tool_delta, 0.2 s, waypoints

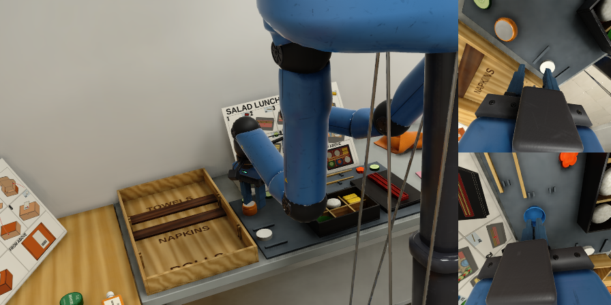R 112 841 1527, 0 100 0, 31 0 -95, 7. L -28 811 1362, 0 100 0, 75 0 -66, 40. Base. Camera 1762, -5 43 90, 99 12 0

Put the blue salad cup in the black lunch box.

R499499512500500500501 L500500500500500500500 B500500500
